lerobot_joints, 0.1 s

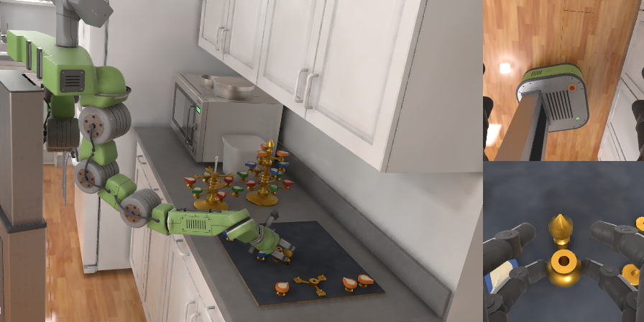R joints 57 -7 62 50 79 -95 54, 529 -530 80, 82 14 -56, 17 -99 0, 45, tips 18 -31 146, 18 31 147, -18 21 146, -18 -21 145. L joints 76 -40 91 60 122 145 -146, 164 532 36, 0 0 -100, 98 -21 0, 126, tips 18 74 147, 18 -74 147, -18 -74 147, -18 74 147. Torso joints 748. Base. Camera -496 -1610 893, 57 74 -35, 81 -57 13
{"right_j1.pos": 56.5, "right_j2.pos": -7.5, "right_j3.pos": 62.2, "right_j4.pos": 49.7, "right_j5.pos": 79.3, "right_j6.pos": -95.1, "right_j7.pos": 54.0, "right_grip.pos": 36, "right_thumb_x.pos": 18.4, "right_thumb_y.pos": -30.6, "right_thumb_z.pos": 146.4, "right_index_x.pos": 18.4, "right_index_y.pos": 30.6, "right_index_z.pos": 146.6, "right_middle_x.pos": -18.4, "right_middle_y.pos": 21.3, "right_middle_z.pos": 145.6, "right_ring_x.pos": -18.4, "right_ring_y.pos": -21.1, "right_ring_z.pos": 145.4, "left_j1.pos": 76.2, "left_j2.pos": -39.5, "left_j3.pos": 91.3, "left_j4.pos": 59.7, "left_j5.pos": 122.2, "left_j6.pos": 145.1, "left_j7.pos": -146.0, "left_grip.pos": 100, "left_thumb_x.pos": 18.4, "left_thumb_y.pos": 74.0, "left_thumb_z.pos": 146.6, "left_index_x.pos": 18.4, "left_index_y.pos": -74.1, "left_index_z.pos": 146.5, "left_middle_x.pos": -18.4, "left_middle_y.pos": -74.1, "left_middle_z.pos": 146.5, "left_ring_x.pos": -18.4, "left_ring_y.pos": 74.1, "left_ring_z.pos": 146.5, "t1.pos": 748.3, "forward.pos": 0.0, "left.pos": 0.0, "turn_left.pos": 0.0}

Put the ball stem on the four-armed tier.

{"right_j1.pos": 54.9, "right_j2.pos": -9.8, "right_j3.pos": 66.4, "right_j4.pos": 51.7, "right_j5.pos": 79.5, "right_j6.pos": -97.6, "right_j7.pos": 58.6, "right_grip.pos": 36, "right_thumb_x.pos": 18.4, "right_thumb_y.pos": -30.9, "right_thumb_z.pos": 146.4, "right_index_x.pos": 18.4, "right_index_y.pos": 30.7, "right_index_z.pos": 146.6, "right_middle_x.pos": -18.4, "right_middle_y.pos": 4.9, "right_middle_z.pos": 139.6, "right_ring_x.pos": -18.4, "right_ring_y.pos": -4.4, "right_ring_z.pos": 139.5, "left_j1.pos": 76.2, "left_j2.pos": -39.4, "left_j3.pos": 91.2, "left_j4.pos": 59.6, "left_j5.pos": 122.2, "left_j6.pos": 145.1, "left_j7.pos": -146.0, "left_grip.pos": 100, "left_thumb_x.pos": 18.4, "left_thumb_y.pos": 74.0, "left_thumb_z.pos": 146.6, "left_index_x.pos": 18.4, "left_index_y.pos": -74.1, "left_index_z.pos": 146.5, "left_middle_x.pos": -18.4, "left_middle_y.pos": -74.1, "left_middle_z.pos": 146.5, "left_ring_x.pos": -18.4, "left_ring_y.pos": 74.1, "left_ring_z.pos": 146.5, "t1.pos": 748.4, "forward.pos": 0.0, "left.pos": 0.0, "turn_left.pos": 0.0}
